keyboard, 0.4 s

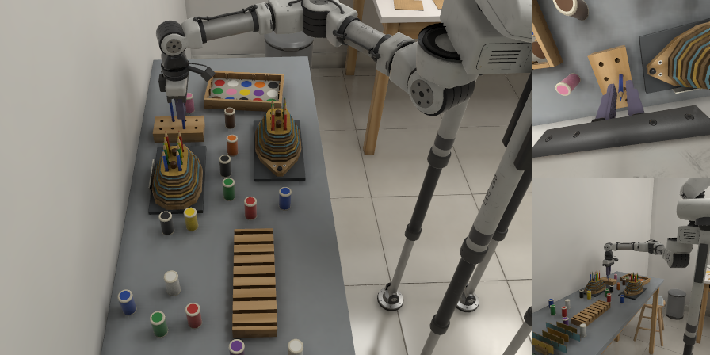R -225 939 1145, 0 100 0, 4 0 -100, 17. Base. Camera 1032, 0 72 69, 100 0 0

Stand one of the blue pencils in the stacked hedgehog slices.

> f1 x10
